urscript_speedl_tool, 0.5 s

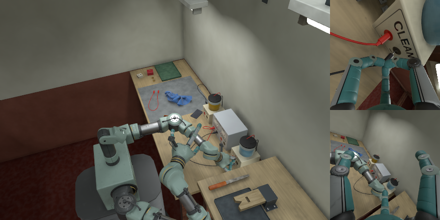R 50 801 707, 36 7 93, 93 1 -36, 142, tips 0 -82 147, 71 41 147, -71 41 147. L 310 1242 839, 59 79 17, 76 -61 22, 1, tips 0 6 130, 9 -4 134, -9 -3 134. Base. Camera 1285, -5 67 74, 100 8 0

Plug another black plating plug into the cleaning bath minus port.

speedl(in_tool([0.000, -0.001, -0.001, 0.00, 0.00, 0.00]), a=5) # right
rq_move(0) # right
set_thumb([0.000, 0.000, 0.000]) # right
set_index([0.000, 0.000, 0.000]) # right
set_middle([0.000, 0.000, 0.000]) # right
speedl(in_tool([-0.002, -0.008, -0.006, 0.00, 0.00, 0.00]), a=5) # left
rq_move(255) # left
set_thumb([0.000, 0.000, 0.000]) # left
set_index([0.000, 0.000, 0.000]) # left
set_middle([0.000, 0.000, 0.000]) # left
set_base([0.000, 0.000, 0.000])
